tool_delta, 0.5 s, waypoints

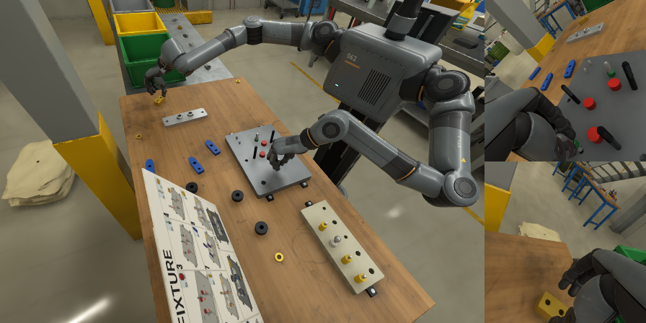R -338 565 859, 0 100 0, -95 0 32, 39, tips 17 19 124, 26 74 125, 6 75 124, -15 75 121. L 166 554 476, -1 100 0, 99 1 -17, 1, tips 17 -37 123, 24 -55 125, 6 -54 123, -13 -49 121. Base. Camera 626, 5 76 64, 100 -7 0

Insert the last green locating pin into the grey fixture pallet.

R500500500500500500501t500500500i500501500m500500501r500500500 L499502512511491500499t502490497i499508497m500502499r500500500 B500500500
